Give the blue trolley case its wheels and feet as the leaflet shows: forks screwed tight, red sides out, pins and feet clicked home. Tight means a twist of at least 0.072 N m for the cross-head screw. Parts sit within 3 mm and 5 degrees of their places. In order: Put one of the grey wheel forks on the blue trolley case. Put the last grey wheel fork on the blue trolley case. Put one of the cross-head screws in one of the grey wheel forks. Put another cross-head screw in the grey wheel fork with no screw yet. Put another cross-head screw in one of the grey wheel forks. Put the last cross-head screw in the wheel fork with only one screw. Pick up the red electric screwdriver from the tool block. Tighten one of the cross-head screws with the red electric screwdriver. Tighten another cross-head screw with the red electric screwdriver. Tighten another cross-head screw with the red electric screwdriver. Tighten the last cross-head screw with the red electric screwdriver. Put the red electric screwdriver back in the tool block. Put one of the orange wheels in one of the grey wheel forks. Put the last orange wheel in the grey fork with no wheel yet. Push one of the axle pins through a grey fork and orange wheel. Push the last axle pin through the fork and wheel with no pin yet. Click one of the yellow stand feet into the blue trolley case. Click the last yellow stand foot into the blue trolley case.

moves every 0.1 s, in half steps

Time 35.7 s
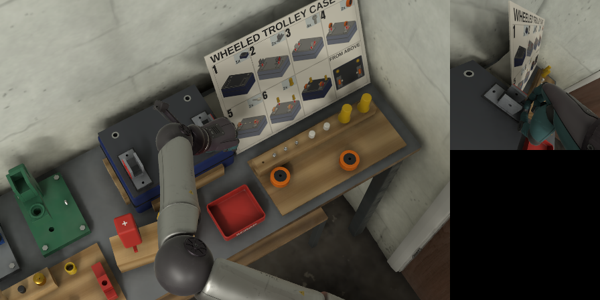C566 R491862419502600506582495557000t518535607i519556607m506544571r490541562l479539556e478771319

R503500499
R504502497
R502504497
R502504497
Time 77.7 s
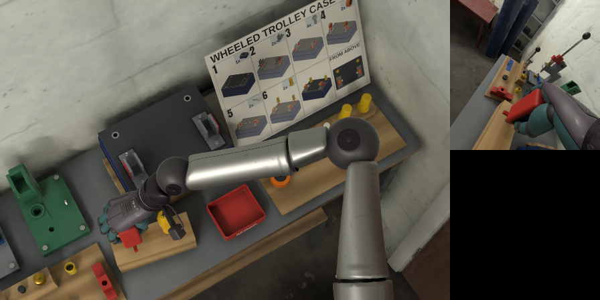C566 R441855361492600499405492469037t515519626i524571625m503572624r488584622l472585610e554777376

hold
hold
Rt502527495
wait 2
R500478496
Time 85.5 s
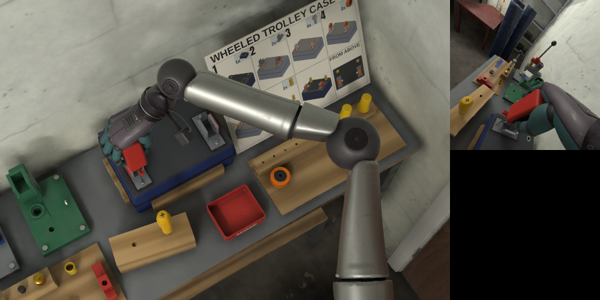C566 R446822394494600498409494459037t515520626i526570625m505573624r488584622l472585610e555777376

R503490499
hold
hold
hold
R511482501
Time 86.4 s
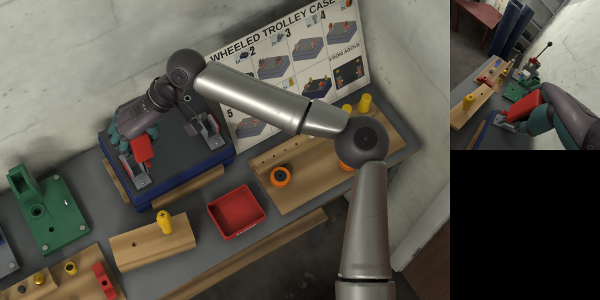C566 R450817397494600499408494461037t515520626i526571625m505573624r488584622l472585610e560774375

R605478554500516500500e578498491
R610486557500516500500
R611492560500516500500
R609500559500516500500
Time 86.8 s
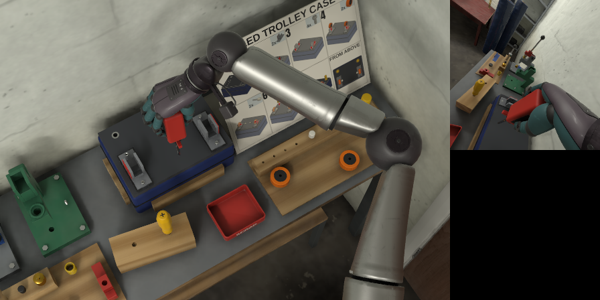C566 R470814408493600500405494471037t515520626i526570625m505573624r488584622l472585610e574773373

R606506557500516500500
R594516549500514500500
R579526540500510500500e545524493
R550530526500506500500
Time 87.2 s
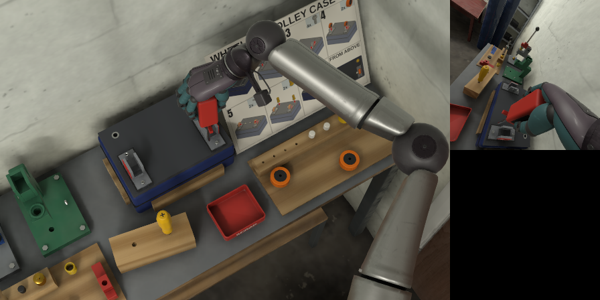C566 R487817417493600500402493479037t515520626i526570625m505573624r488584622l472585610e584775371

R525530512
R508518502
hold
hold
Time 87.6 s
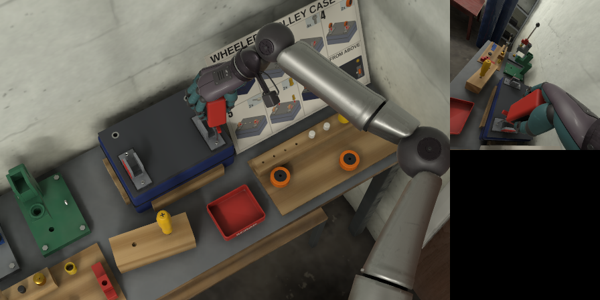C566 R490821419493600500402493480037t515520626i526571625m505573624r488584622l472585610e587778371

hold
R501504498
R500510496503500499500
R500514496
R502514497
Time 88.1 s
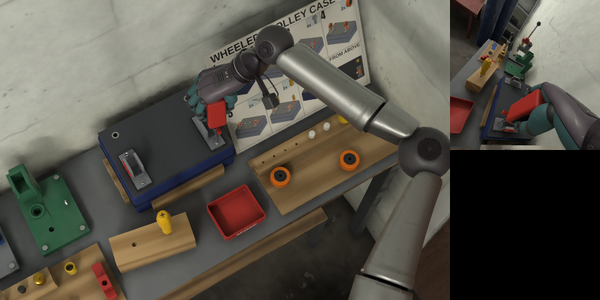C566 R490823419493600501402494480037t515520626i526571625m505573624r488584622l472585610e587778371

R502516497502500501500
R501518498
R501518498
hold
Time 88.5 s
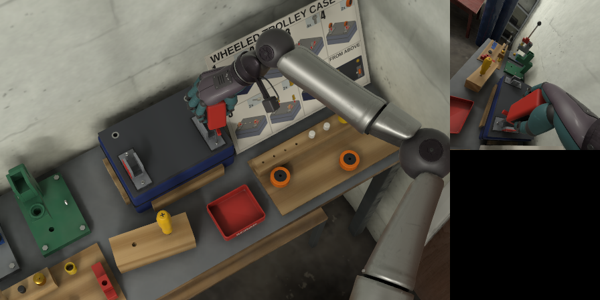C566 R490824419493600502402493480037t515520626i526570625m505573624r488584622l472585610e587779371

hold
hold
hold
hold
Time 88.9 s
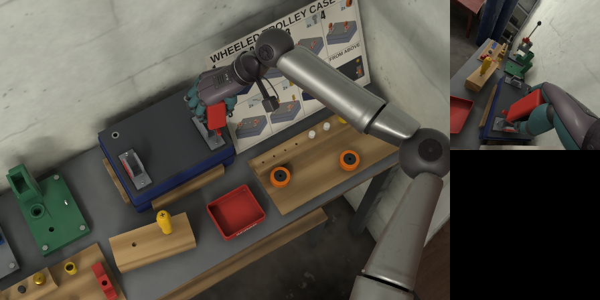C566 R490824419493600502402493480037t515520626i526570625m505572624r488584622l472585610e587779371

hold
hold
hold
hold
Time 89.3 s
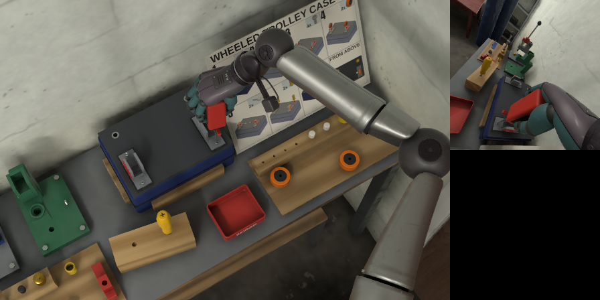C566 R490824419493600502402493480037t515520626i526570625m505572624r488584622l472585610e587779371

hold
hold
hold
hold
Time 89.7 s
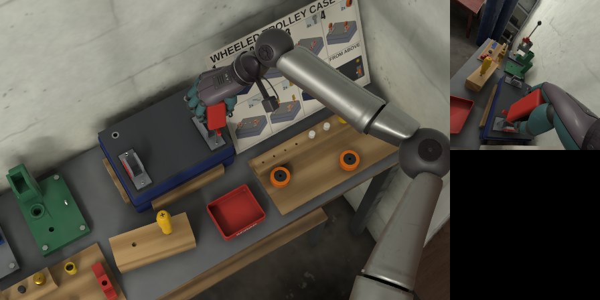C566 R490824419493600502402493480037t515520626i526570625m505572624r488584622l472585610e587779371

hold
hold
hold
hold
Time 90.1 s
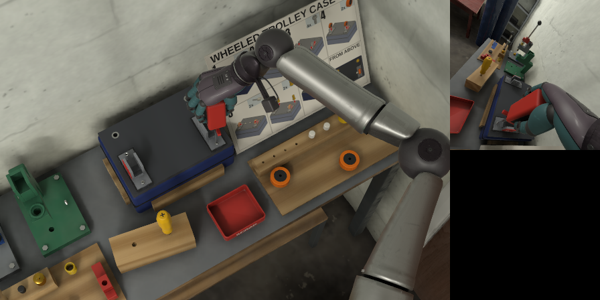C566 R490824419493600502402493480037t515520626i526570625m505572624r488584622l472585610e587779371

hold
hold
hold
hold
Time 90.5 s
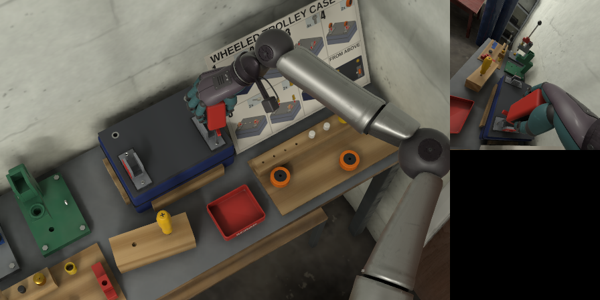C566 R490825419493600502402494480037t515520626i526571625m505573624r488584622l472585610e587779371

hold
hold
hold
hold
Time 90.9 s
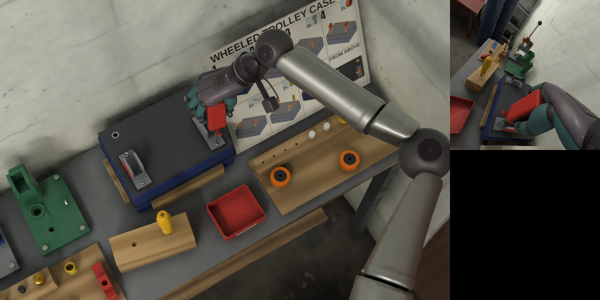C566 R490825419493600502402493480037t515520626i526570625m505573624r488584622l472585610e587779371

R503510499500502500500
hold
hold
hold
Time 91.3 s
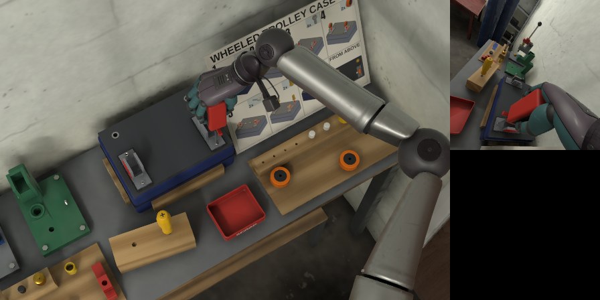C566 R490825419492600500403493479037t512520626i526570625m505574624r488584622l472585610e587780371

hold
R501502498
R501496498503502499500
R500496500503496499500
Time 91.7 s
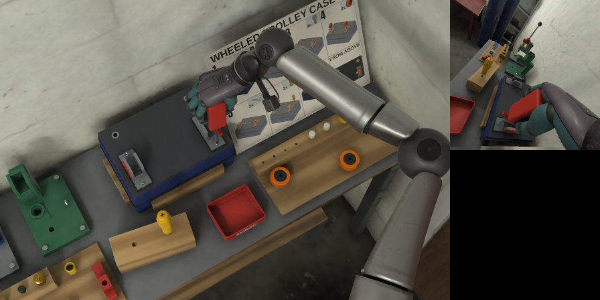C566 R490825419493600500403493479037t512520626i526570625m505574624r488584622l472585610e587779371

R502496501503490499500
R500496500502484501500
R501494498502482501500
R501494498502484501500
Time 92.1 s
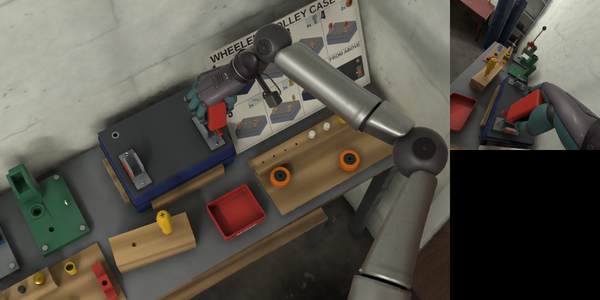C566 R490824419492600500405493470037t515520626i526571625m505573624r488584622l472585610e585781372

R502494497500486500500
R502490497500490500500
R501488498
R501484498
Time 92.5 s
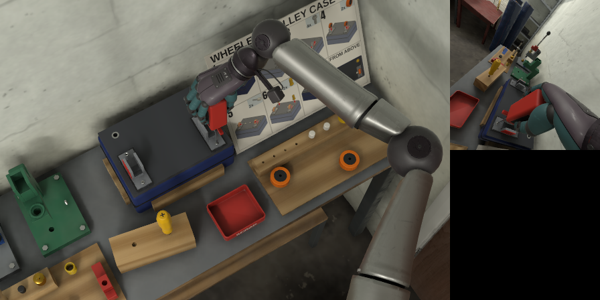C566 R490824419492600500407493464037t515520626i526571625m505573624r488584622l472585610e583781373

R499482497500498500500
hold
hold
R503496499
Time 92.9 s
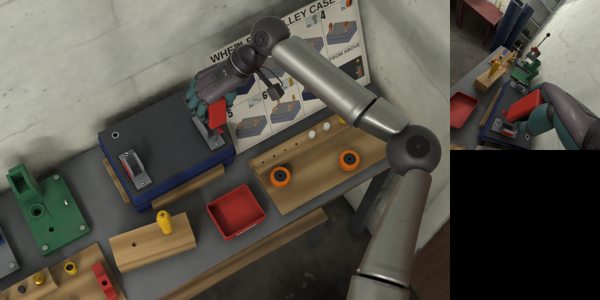C566 R489822419492600500407493463037t515520626i526571625m505573624r488584622l472585610e582780373

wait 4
R502498497
hold
hold
hold
R501474498500502500500
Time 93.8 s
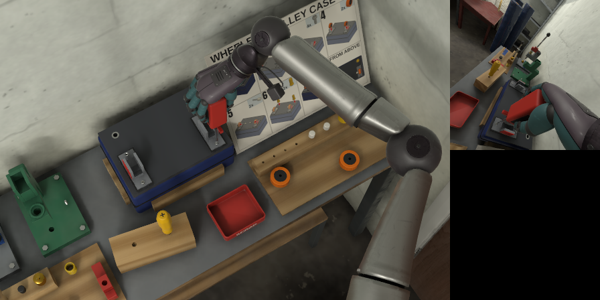C566 R490822419492600500407493463037t515520626i526571625m505573624r488584622l472585610e582780373

R499450502500504500500e489482499
R491426516500510500500e475472500
R482422531500514500500e460472502
R471444552502516501500e439482511
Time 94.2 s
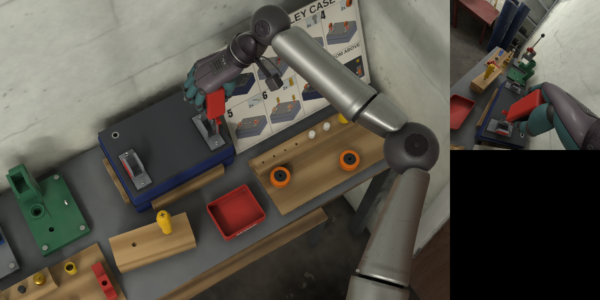C566 R489814421492600500406493466037t515520626i526571625m505573624r488584622l472585610e579776373

R462478568502516501500
R461524574501516498500
R463556569501516498500
R474564545500514500500
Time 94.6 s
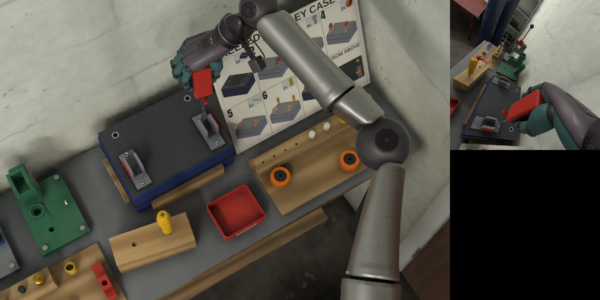C566 R482813434493600501403493476037t515520626i526571625m505573624r488584622l472585610e566778376

R487552523
R499530506502504501500
hold
hold
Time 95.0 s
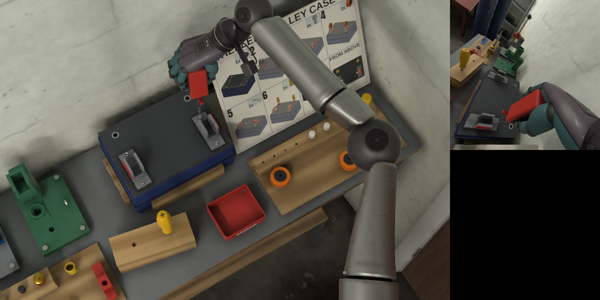C566 R480821437493600501402493480037t515520626i526571625m505573624r488584622l472585610e565781377

hold
hold
R502502497
R500508496502500501500
R500514496
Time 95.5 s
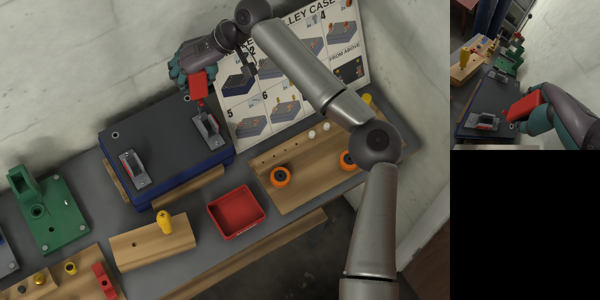C566 R480822437493600502402493480037t515520626i526571625m505573624r488584622l472585610e565781377

R502514497
R502516497
R504518497
hold
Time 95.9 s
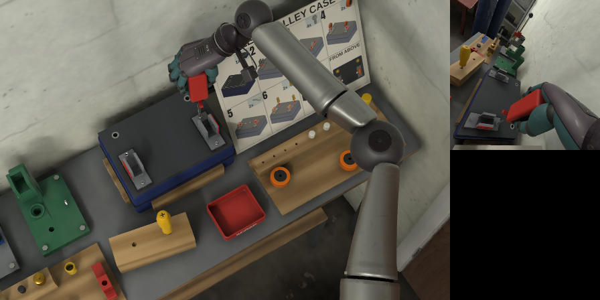C566 R480824437492600503402493480037t515520626i526570625m505573624r488584622l472585610e566782377

R503516499
hold
hold
hold
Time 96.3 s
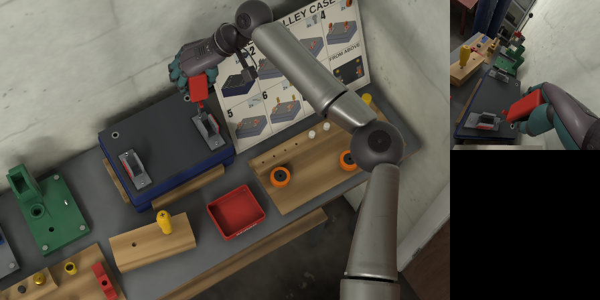C566 R480824437492600502402493480037t515520626i526570625m505573624r488584622l472585610e566782377

hold
hold
hold
hold
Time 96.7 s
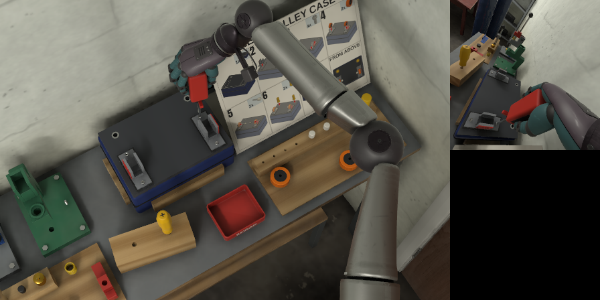C566 R480824437492600502402493480037t515520626i526571625m505573624r488584622l472585610e566782377

hold
R501514498
hold
hold
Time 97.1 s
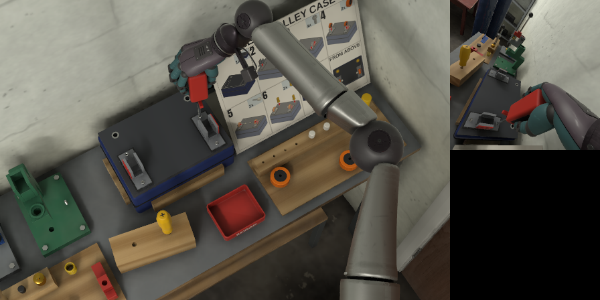C566 R480824437492600502402493480037t515520626i526570625m505573624r488584622l472585610e566783377

hold
hold
hold
hold
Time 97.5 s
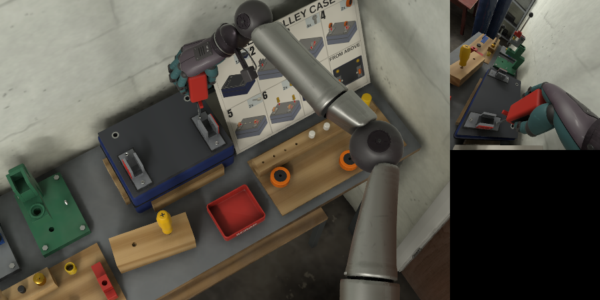C566 R480824437492600502402493480037t515520626i526570625m505573624r488584622l472585610e566783377

hold
hold
hold
hold
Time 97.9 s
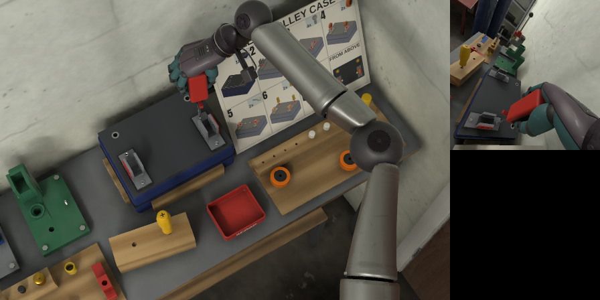C566 R480824437492600502402493480037t515520626i526570625m505573624r488584622l472585610e566783377

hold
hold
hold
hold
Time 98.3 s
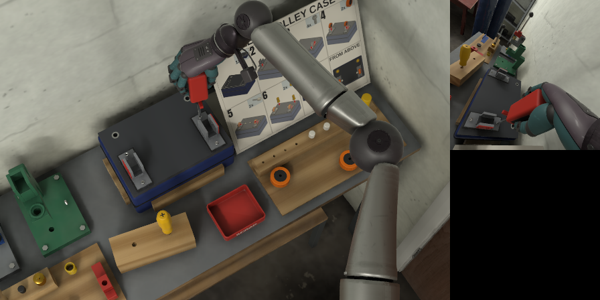C566 R480825437492600502402493480037t515520626i526570625m505573624r488584622l472585610e566783377

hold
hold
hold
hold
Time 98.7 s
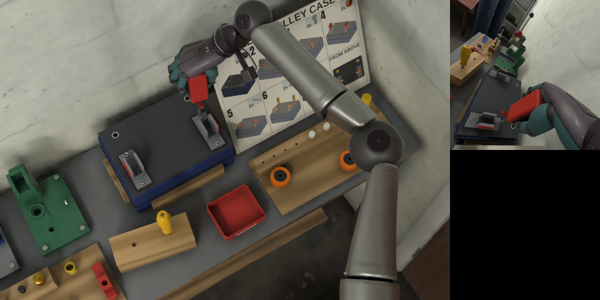C566 R480825437492600502402493480037t514520626i526570625m505573624r488584622l472585610e566783377

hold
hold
R503502499
R502496501503502499500
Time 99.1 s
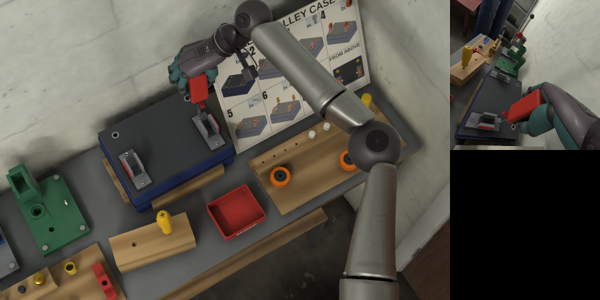C566 R480825436492600501403493478037t512520626i526570625m505574624r488584622l472585610e565783377

R502494501503496499500
R502494501503490499500
R501494498502486501500
R501494498502484501500
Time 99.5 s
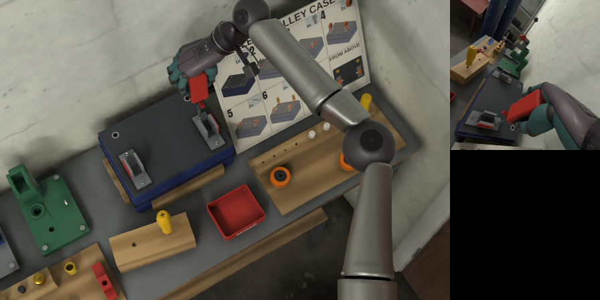C566 R480824437492600501404493472037t514520626i526570625m505573624r488584622l472585610e563783377

R501494498500484500500
R501492498500486500500
R502490497500490500500
R502488497
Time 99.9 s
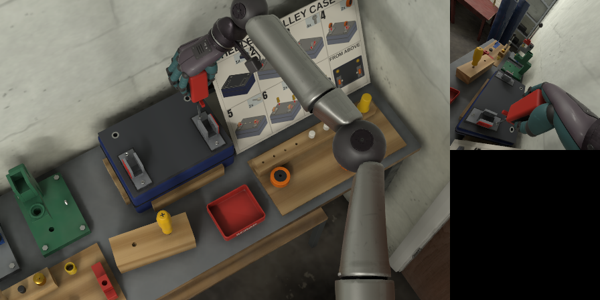C566 R480824437492600501407493464037t515520626i526571625m505573624r488584622l472585610e559784378

R502484497
R503482499
R503484499
hold
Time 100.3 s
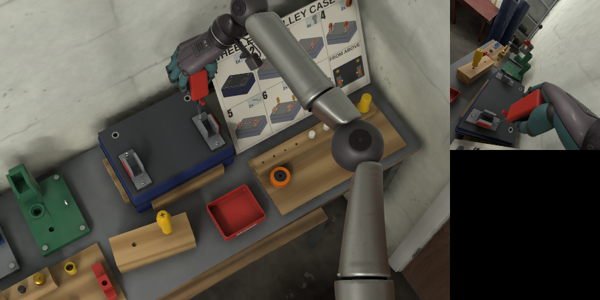C566 R480822437492600501407493464037t515520626i526571625m505573624r488584622l472585610e558783378

hold
hold
R495482493e491500500
R483470486500502500500e489494499
R457460471500504500500e484486496
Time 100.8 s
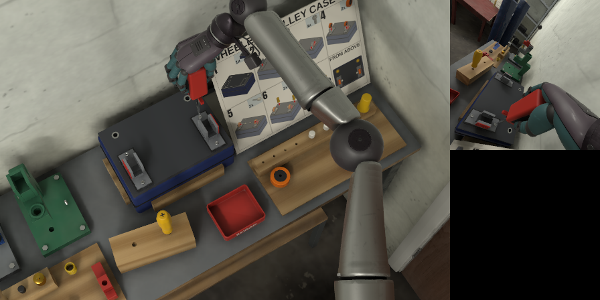C566 R479820436492600501407493464037t515520626i526571625m505573624r488584622l472585610e557783377

R434462458500506500500
R413468446500510500500
R403476441500512500500
R397484438502514501500
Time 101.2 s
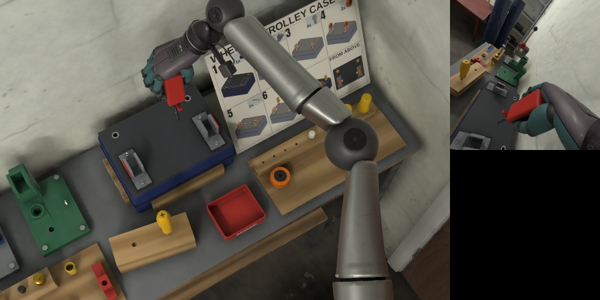C566 R465815429493600501405493469037t515520626i526571625m505573624r488584622l472585610e554779376

R396490437502514501500e464488496
R396498437502514501500
R399506439500512500500
R411516445500510500500
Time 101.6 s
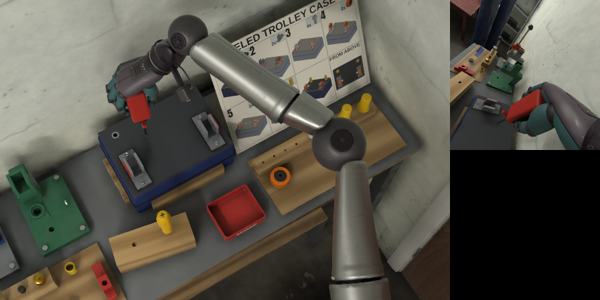C566 R446814418493600502403494477037t515520626i526571625m505573624r488584622l472585610e547776375

R431524456
R457528471501504503500
R481528485
R497518494
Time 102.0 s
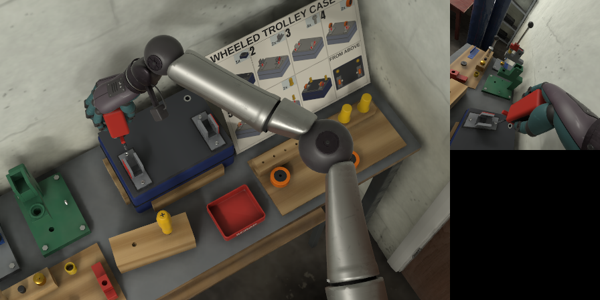C566 R436819413493600502402493480037t515520626i526571625m505573624r488584622l472585610e542777375

hold
hold
hold
R502502497
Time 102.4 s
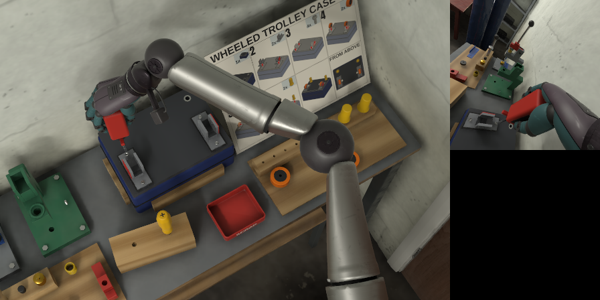C566 R436821413492600502402493480037t515520626i526571625m505573624r488584622l472585610e543778375

R500508496
R500514496
R502514497
R502516497
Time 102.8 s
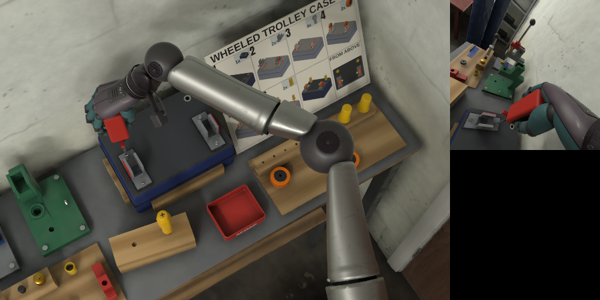C566 R436824412492600502402493480037t515520626i526571625m505573624r488584622l472585610e543779375

R503518499
hold
hold
hold
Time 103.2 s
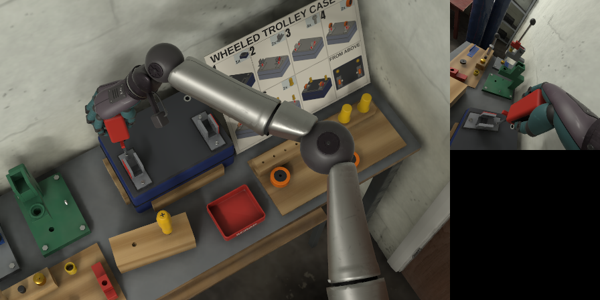C566 R436824412492600502402493480037t515520626i526570625m505573624r488584622l472585610e543779376

R503514499
hold
hold
hold
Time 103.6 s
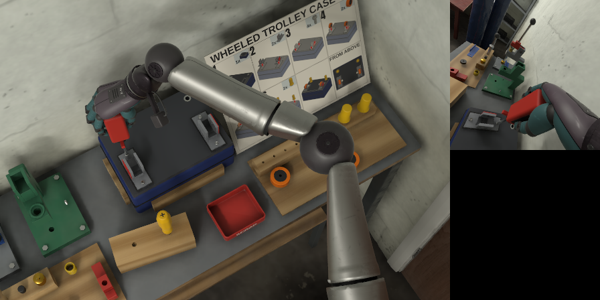C566 R436824412492600502402493480037t515520626i526570625m505573624r488584622l472585610e542779376

hold
hold
hold
hold
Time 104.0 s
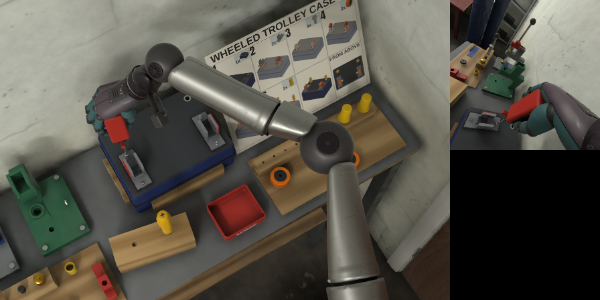C566 R436824412492600502402493480037t515520626i526570625m505573624r488584622l472585610e542779376

hold
hold
hold
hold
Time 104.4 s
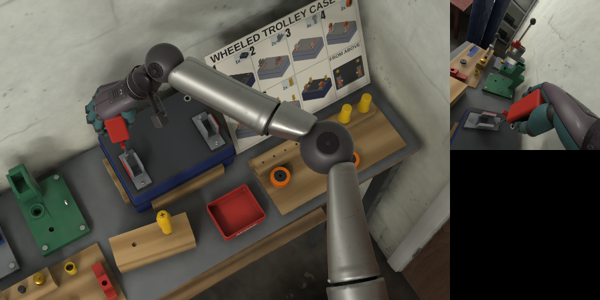C566 R436824412492600502402493480037t515520626i526570625m505573624r488584622l472585610e542779376

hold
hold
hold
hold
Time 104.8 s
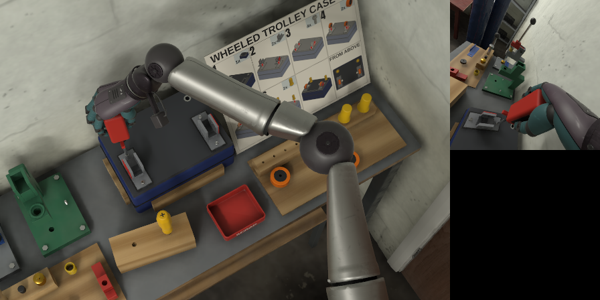C566 R436824412492600502402493480037t515520626i526570625m505573624r488584622l472585610e543779376

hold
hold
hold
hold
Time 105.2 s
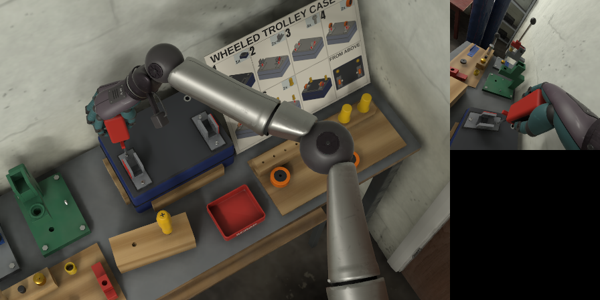C566 R436825412492600502402493480037t515520626i526570625m505573624r488584622l472585610e543779376

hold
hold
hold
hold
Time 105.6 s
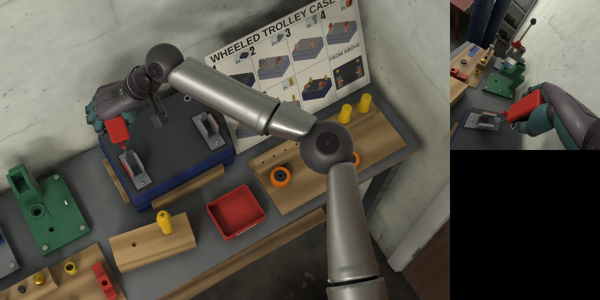C566 R436825412492600502402493480037t514520626i526570625m505573624r488584622l472585610e542779376

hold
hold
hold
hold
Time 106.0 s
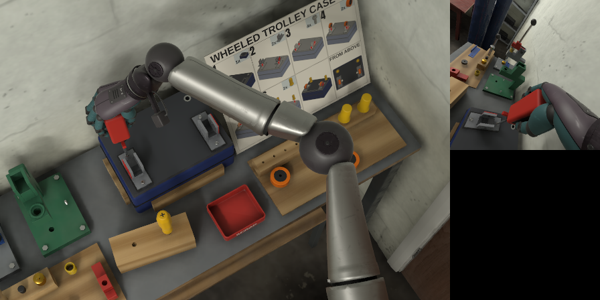C566 R436825412492600501403492479037t512520626i526570625m505574624r488584622l472585610e542780376

R501502498
R501496498503502499500
R501494498503498499500
R503494499503492499500
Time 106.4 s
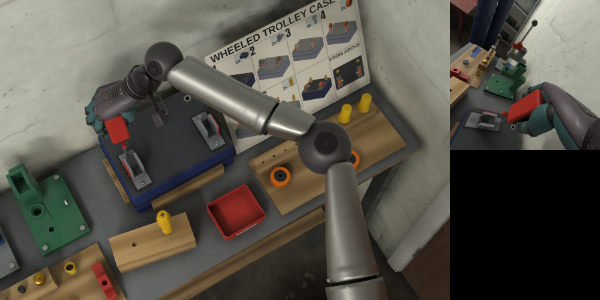C566 R436825412492600501403493477037t512520626i526570625m505574624r488584622l472585610e542780376

R503494499502486501500
R503494499502484501500
R503494499502484501500
R502492497502486501500
